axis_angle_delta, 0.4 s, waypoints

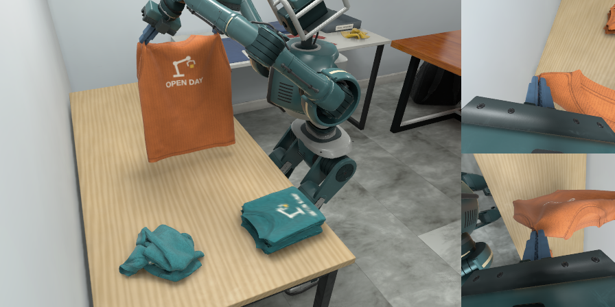R 315 -110 1261, 26 0 -97, 97 3 26, 3. L 559 -110 1256, 57 -40 -72, -81 -16 -56, 4. Base. Camera 713 1066 1619, -29 -77 -57, -93 36 0

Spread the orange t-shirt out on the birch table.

right position: 0.1 0.1 0.0; rotation: -0.95 0.19 -0.25 0.3; gripper: 0.0
left position: 0.2 0.1 0.0; rotation: -0.39 -0.79 0.47 0.3; gripper: 0.5
base: 0.0 0.0 0.0
